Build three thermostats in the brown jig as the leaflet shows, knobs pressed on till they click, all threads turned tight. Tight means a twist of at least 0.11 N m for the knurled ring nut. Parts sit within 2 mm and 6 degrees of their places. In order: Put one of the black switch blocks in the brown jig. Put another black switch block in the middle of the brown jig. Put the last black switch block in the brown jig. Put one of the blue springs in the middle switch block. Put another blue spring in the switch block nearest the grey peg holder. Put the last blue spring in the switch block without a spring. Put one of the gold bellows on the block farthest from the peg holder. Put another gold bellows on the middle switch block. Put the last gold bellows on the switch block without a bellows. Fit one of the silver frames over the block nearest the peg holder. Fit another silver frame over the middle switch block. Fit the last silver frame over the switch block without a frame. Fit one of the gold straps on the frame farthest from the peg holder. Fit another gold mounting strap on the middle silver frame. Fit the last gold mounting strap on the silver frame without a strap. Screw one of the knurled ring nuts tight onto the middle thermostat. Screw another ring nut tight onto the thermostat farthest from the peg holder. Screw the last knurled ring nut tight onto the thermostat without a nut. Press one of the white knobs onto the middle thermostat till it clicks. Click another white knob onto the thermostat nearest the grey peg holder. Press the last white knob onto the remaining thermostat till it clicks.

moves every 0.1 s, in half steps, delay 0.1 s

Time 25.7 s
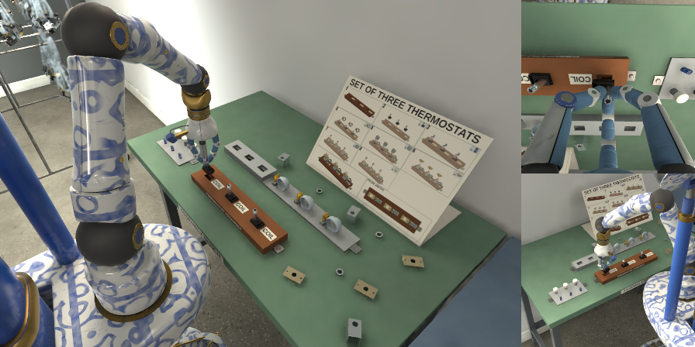C540 R456658451498600497485502599006t500489646i510506646m491505646e435548391

R500516500
R501518498
R501518498
R500518500
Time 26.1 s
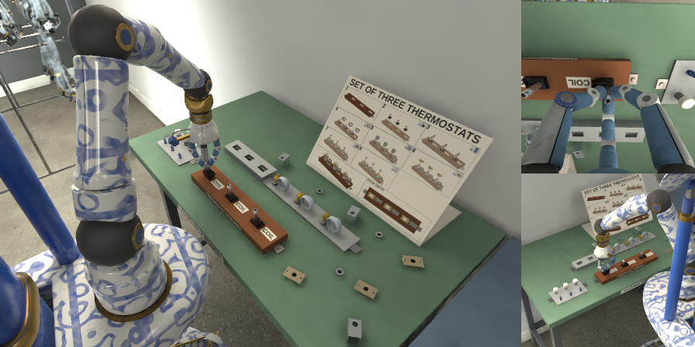C540 R456662451498600497485503599006t500489646i510505646m492505646e435549394

R500514500
R500510500
hold
hold
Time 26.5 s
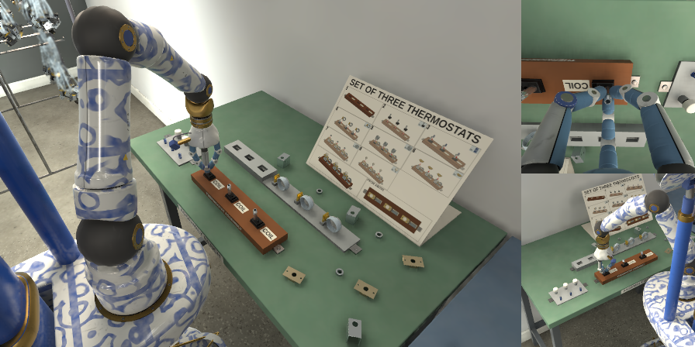C540 R456664451498600497485503599006t500489646i510505646m492505646e436550395

R501500498t500504498i496497497m504497497
Rt500501499i498499499m501499499
Rt500499500i501500500m499500500
R500500500t500498500i501500500m499501500
Rt500498500i502501500m499501500
Rt500498500m498501500
Rt500499500
